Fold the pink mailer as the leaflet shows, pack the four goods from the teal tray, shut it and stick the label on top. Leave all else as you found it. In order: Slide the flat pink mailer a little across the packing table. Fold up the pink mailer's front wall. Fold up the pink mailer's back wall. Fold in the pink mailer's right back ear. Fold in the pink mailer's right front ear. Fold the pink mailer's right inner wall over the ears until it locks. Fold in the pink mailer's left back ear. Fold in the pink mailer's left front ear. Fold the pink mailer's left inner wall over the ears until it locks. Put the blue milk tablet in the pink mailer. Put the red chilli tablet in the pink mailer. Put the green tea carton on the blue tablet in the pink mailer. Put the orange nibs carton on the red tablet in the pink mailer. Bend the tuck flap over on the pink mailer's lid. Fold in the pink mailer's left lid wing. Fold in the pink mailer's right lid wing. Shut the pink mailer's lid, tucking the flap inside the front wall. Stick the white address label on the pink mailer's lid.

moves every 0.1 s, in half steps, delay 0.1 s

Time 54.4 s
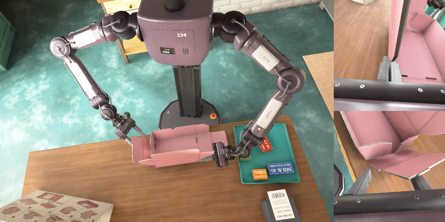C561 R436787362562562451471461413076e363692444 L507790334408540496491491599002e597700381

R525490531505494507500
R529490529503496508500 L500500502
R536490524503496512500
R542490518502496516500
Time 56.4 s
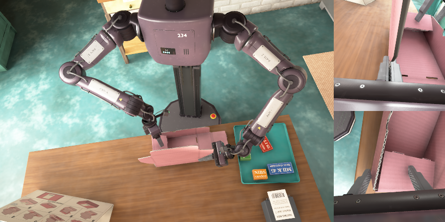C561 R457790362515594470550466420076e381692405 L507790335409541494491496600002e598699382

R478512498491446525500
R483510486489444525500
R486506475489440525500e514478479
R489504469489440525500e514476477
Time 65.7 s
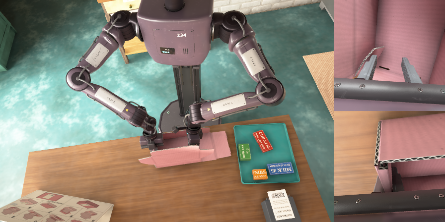C561 R453798343504588453600500509009e390691395 L499790349488593465486534593042e575692365

L518432538518486500460
L526448547520470500472
L531470551520452500500e496486498
L533486555518440498500e481474488
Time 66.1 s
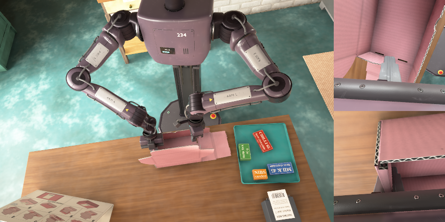C561 R453798343504588453600500509009e390691395 L504779359493597476466520592000e578687366

L533494556516436498500e471454485
Re502502498 L535496556517434496500e473448487
L535496556519434496500e480456494
L535496556518434498500e498478500
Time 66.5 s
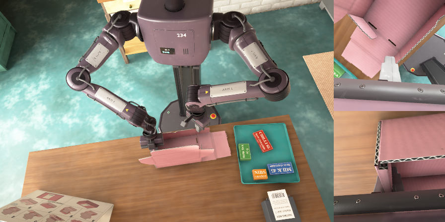C561 R453798343504588453600500509009e390691395 L513778372506599491422510562000e573677363

L533498556516436498500e519510508
L527504549512442499500e527526509
L522516538508448501500
L514534523502456502500
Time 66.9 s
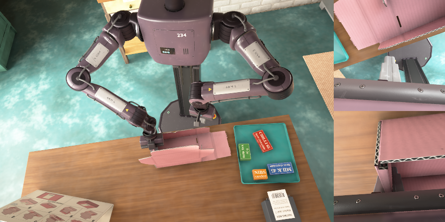C561 R453798343504588453600500510009e390691395 L518780381507600501403506524000e578681365

L505554511496462504500
L502560498489466507500
L504554484483470510500
L509536467478476516500
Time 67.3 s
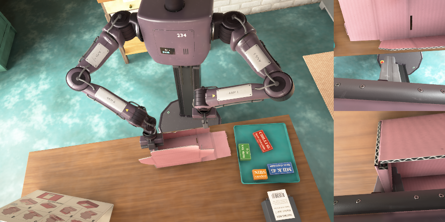C561 R453798343504588453600500510009e390691395 L519791380503600495400503502000e581689367

L513514449476482518500
L508502440478488516500
L496498437483492512500e524492517
L479498444e493490491
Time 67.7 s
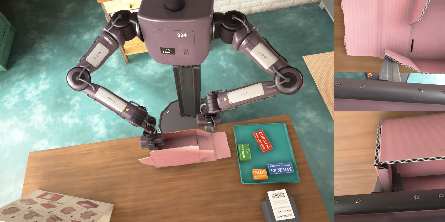C561 R453798343504588452600500508009e391691395 L520793368492598480401490492000e591689373

L463498452496500502500
L449498467
R502500502 L441498482
L438498498
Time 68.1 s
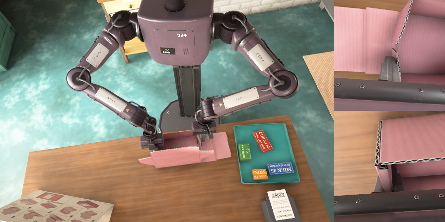C561 R453798343504588453600500509009e391691395 L508793360492597478401490492000e582690368

L437498508
L446498517
L458498522
L474498516
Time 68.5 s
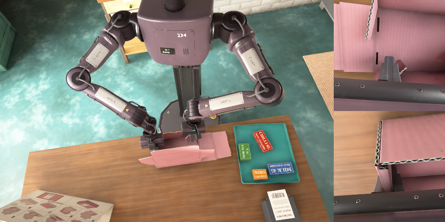C561 R453798343504588453600500510009e391691395 L498793362492597478401490492000e570693364

hold
hold
hold
hold
L504478500
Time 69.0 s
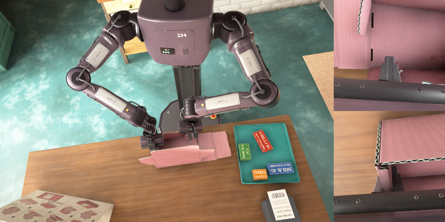C561 R453798343504588453600500510009e391691395 L497793363492597478401490492000e569693363

L508454497498498502500
L513428493496498504500e528458503
L521412492495498506500e543446508
L541416492499500512500
